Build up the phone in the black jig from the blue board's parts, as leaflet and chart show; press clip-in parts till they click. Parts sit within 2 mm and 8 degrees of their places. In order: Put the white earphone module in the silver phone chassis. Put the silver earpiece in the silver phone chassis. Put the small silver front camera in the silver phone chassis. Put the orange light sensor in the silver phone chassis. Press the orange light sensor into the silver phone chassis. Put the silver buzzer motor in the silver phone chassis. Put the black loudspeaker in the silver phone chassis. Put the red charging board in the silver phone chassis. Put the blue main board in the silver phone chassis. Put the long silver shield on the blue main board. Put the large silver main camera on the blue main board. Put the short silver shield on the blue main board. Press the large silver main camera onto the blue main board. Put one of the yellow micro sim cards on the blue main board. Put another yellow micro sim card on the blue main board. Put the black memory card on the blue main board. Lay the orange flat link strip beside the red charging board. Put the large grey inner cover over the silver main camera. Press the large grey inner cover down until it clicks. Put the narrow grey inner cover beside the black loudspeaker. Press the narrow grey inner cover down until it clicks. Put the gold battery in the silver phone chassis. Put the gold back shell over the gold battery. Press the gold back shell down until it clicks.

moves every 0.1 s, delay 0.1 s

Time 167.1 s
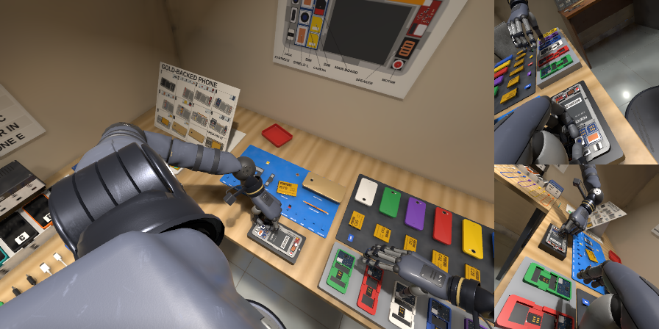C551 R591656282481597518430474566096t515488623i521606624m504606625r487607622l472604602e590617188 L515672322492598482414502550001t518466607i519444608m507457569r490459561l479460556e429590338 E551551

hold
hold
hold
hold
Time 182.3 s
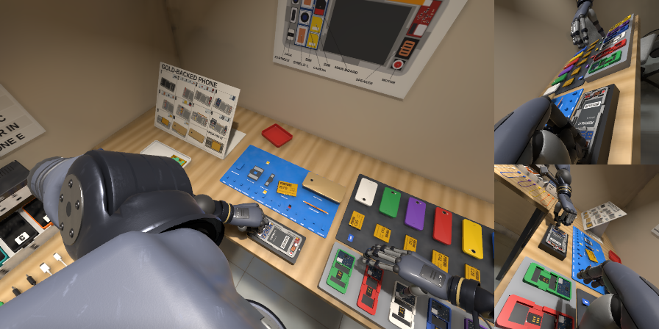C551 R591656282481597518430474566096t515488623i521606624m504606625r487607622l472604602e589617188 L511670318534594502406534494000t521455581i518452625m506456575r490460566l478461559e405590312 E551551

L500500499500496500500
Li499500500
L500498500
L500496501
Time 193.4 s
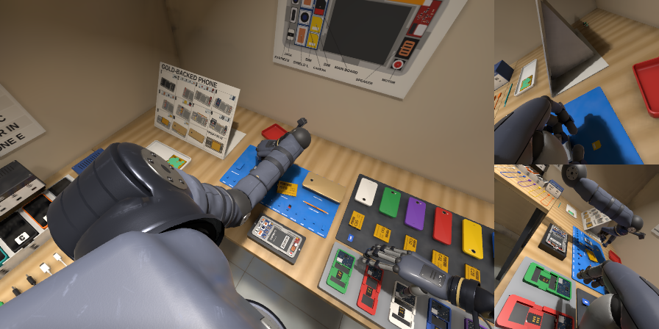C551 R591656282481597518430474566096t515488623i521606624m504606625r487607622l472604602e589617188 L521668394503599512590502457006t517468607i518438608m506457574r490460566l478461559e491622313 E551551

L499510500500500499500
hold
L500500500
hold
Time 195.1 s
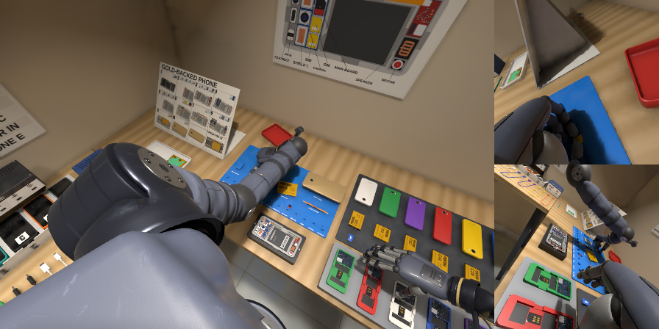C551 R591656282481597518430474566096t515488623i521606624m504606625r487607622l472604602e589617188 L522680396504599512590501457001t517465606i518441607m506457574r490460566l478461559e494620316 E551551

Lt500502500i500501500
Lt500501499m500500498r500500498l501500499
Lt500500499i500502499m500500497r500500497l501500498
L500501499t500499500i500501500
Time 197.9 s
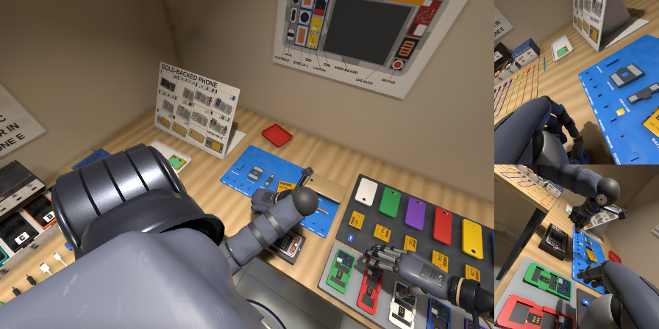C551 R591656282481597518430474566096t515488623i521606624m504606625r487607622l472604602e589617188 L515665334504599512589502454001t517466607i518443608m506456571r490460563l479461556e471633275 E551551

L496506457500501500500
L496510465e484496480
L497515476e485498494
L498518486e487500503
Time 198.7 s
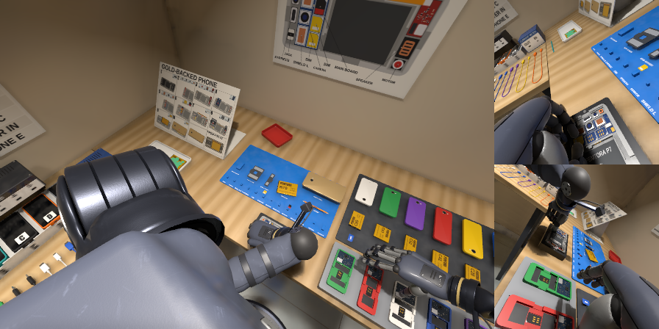C551 R591656282481597518430474566096t515488623i521606624m504606625r487607622l472604602e589617188 L513674315504599512588502453001t517466607i518443608m506456571r490460563l479461556e461632263 E551551

hold
hold
L500500500500501500500
hold
hold
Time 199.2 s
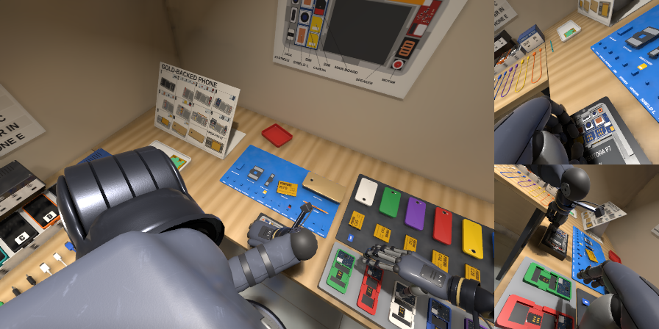C551 R591656282481597518430474566096t515488623i521606624m504606625r487607622l472604602e589617188 L513674315504599512588502452001t517466607i518443608m506456571r490460563l479461556e461632264 E551551

Le499500504
L500500501
L500500501500501500500e498501506
Le499501505
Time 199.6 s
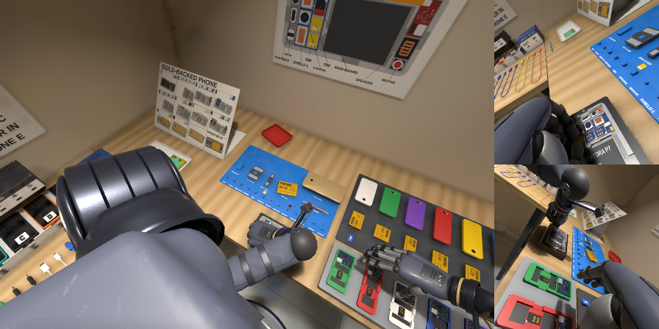C551 R591656282481597518430474566096t515488623i521606624m504606625r487607622l472604602e589617188 L513674315504599512588502452001t517466607i518443608m506456571r490460563l479461556e460632265 E551551

hold
hold
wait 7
Li500501500
Lt500499500i500501500
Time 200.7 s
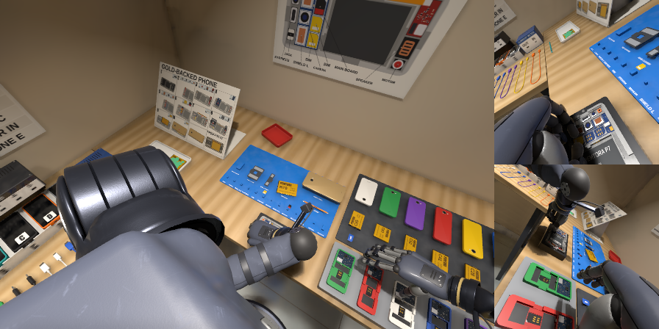C551 R591656282481597518430474566096t515488623i521606624m504606625r487607622l472604602e589617188 L513674315504599512587502451001t517466607i518443608m506456571r490460563l479461556e460632266 E551551

Lt500501500i500499500
Lt500503501i500497500
Lt500503500
Lt500501500i499497500m500500502r500500501l500500501
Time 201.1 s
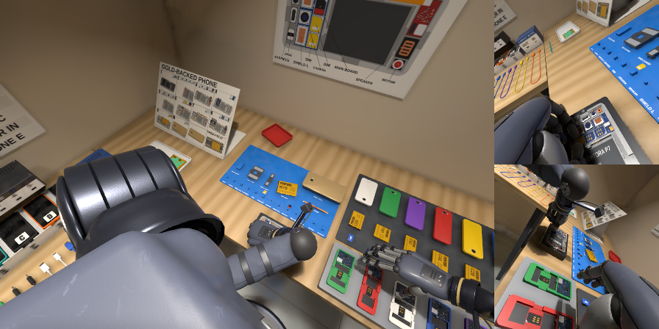C551 R591656282481597518430474566096t515488623i521606624m504606625r487607622l472604602e589617188 L513674315504599512587502451002t517467607i518442608m506456571r490460563l479461556e460632266 E551551

Lr500500502l500500502
L500498500m500500502
L500496500m500500502r500500502l501500502e502499497
L500493500e504499492
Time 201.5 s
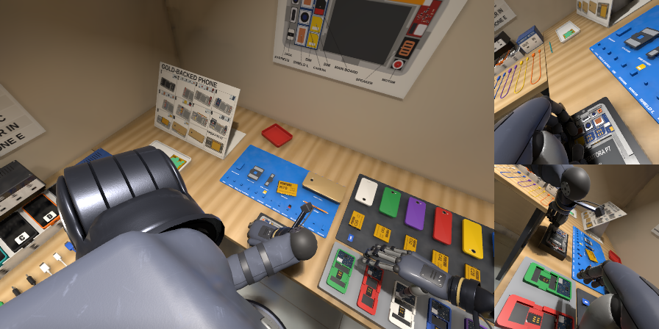C551 R591656282481597518430474566096t515488623i521606624m504606625r487607622l472604602e589617188 L513673315504599512587502451005t517468607i518439608m506457573r490460565l478461558e460632266 E551551

L500492500e505499491
hold
L500498500
hold
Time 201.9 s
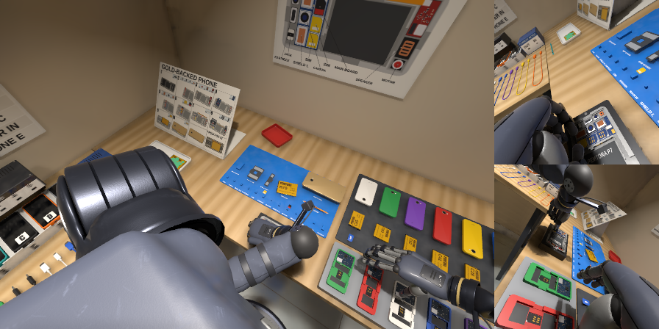C551 R591656282481597518430474566096t515488623i521606624m504606625r487607622l472604602e589617188 L514671315504599512587502451005t517468607i518439608m506457574r490460566l479461559e461632263 E551551

hold
L499492500e504499492
L500483500e509498484
L500477499e513496480
L500483500e510497486
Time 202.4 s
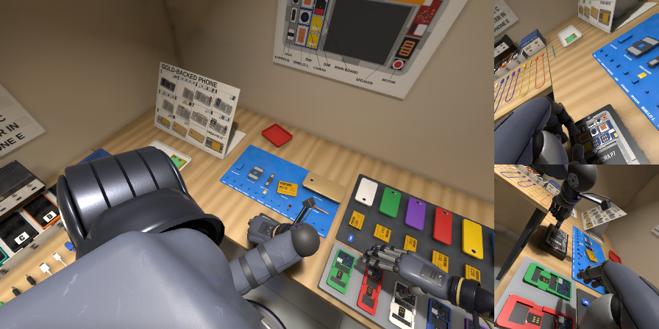C551 R591656282481597518430474566096t515488623i521606624m504606625r487607622l472604602e590617188 L513666315505599512587502451005t517468607i518439608m506457574r490460566l479461559e463631260 E551551

L500493500
hold
hold
L501500501500507500500i500499500e488502513
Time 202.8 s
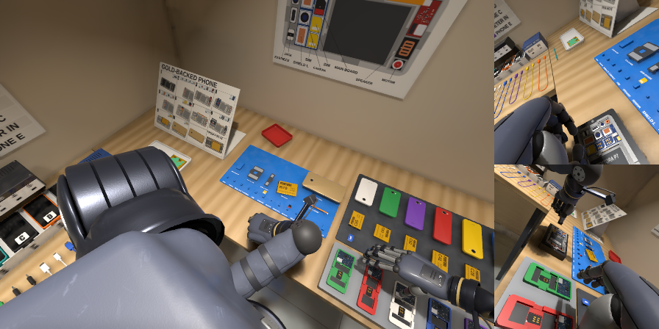C551 R591656282481597518430474566096t515488623i521606624m504606625r487607622l472604602e589617188 L513663315504599512587502451005t517468607i518439608m506457574r490460566l479461559e465631256 E551551

L502500502500515500500e476503524
L501500504500519500500t500501500
L501501505500519500500
L502500505500519500500e478498515
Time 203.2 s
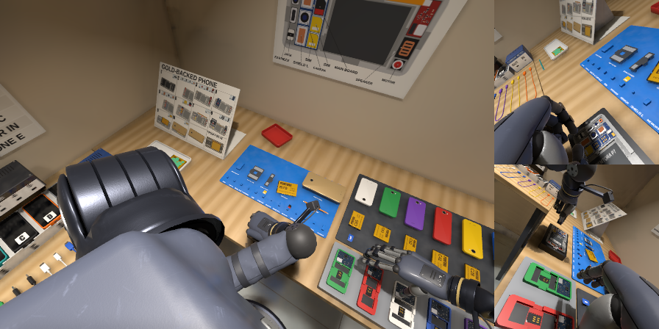C551 R591656282481597518430474566096t515488623i521606624m504606625r487607622l472604602e590617188 L514663316507599511575502434006t517468607i518438608m506457574r490460566l479461559e458631263 E551551

L503500504500519500500e478498517
L503500505500519500500
L503500507500519500500
L503499508500519500500
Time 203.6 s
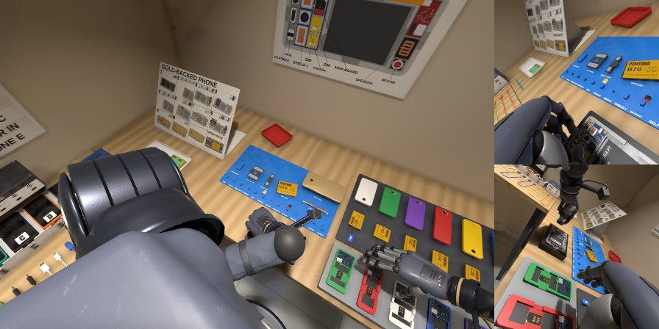C551 R591656282481597518430474566096t515488623i521606624m504606625r487607622l472604602e589617188 L515663318509599509553502415006t517468607i518438608m506457574r490460566l479461559e449631270 E551551

L503500508500519500500
L504500508500519500500
L504500509500518500500
L504500510500518499500e481491524
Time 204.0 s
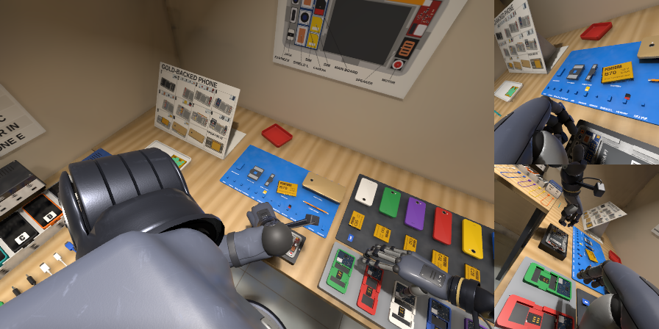C551 R591656282481597518430474566096t515488623i521606624m504606625r487607622l472604602e589617188 L517663322511599506527503404006t517468607i518438608m506457574r490460566l479461559e441628277 E551551

L503500511500519499500e480490527
L503500512500519500500e481489527
L503500513500519500500
L504500514500519500500
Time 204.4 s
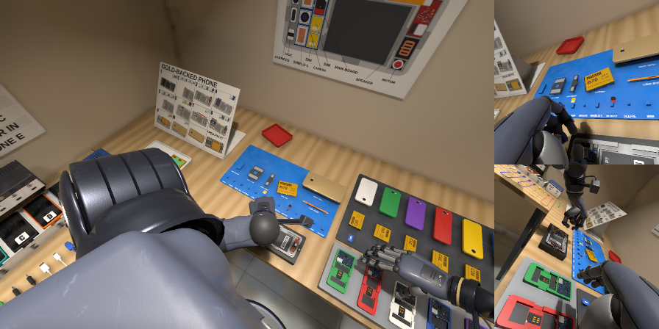C551 R591656282481597518430474566096t515488623i521606624m504606625r487607622l472604602e590617188 L519663326512599503500503400006t517468607i518438608m506457574r490460566l479461559e433625287 E551551

L503500514499518500500
L502500515500518499500
L502500515500519499500
L501501515500519500500
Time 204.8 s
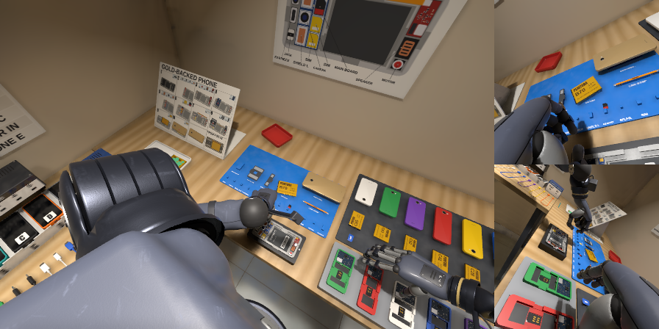C551 R591656282481597518430474566096t515488623i521606624m504606625r487607622l472604602e589617188 L520664332512599499472502404006t517468607i518438608m506457574r490460566l479461559e427618299 E551551

L501500516500519500500e488475534
L501500516500519499500e489472534
L500500515500518499500
L499500515500518500500
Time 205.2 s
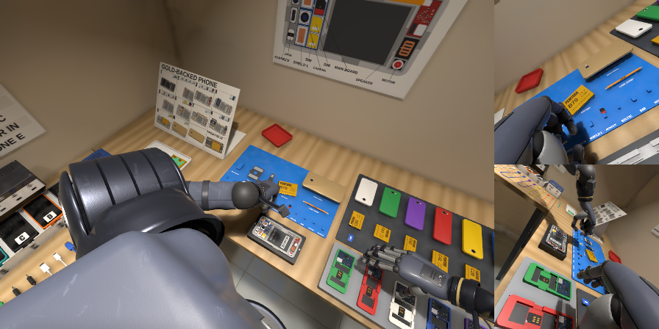C551 R591656282481597518430474566096t515488623i521606624m504606625r487607622l472604602e589617188 L520664339511599496446503416006t517468607i518438608m506457574r490460566l479461559e421608313 E551551

L499501515499519500500
L500501515499519500500
L500500515500519500500
L499500514500519500500
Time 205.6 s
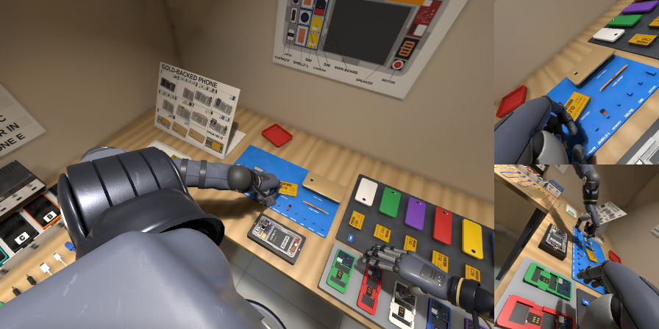C551 R591656282481597518430474566096t515488623i521606624m504606625r487607622l472604602e589617188 L520664345509599492425502434006t517468607i518438608m506457574r490460566l479461559e420596326 E551551

L499501513500519500500
L499501513500518499500
L499501513499518499500
L499501512499519500500
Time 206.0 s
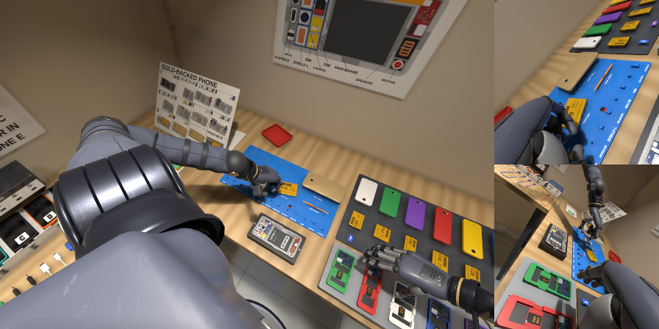C551 R591656282481597518430474566096t515488623i521606624m504606625r487607622l472604602e589617188 L520665351507599490410502457006t517468607i518438608m506457574r490460566l479461559e422584336 E551551

L499501512500519500500
L499501511500519500500
L499502511500519500500
L500502509500519500500
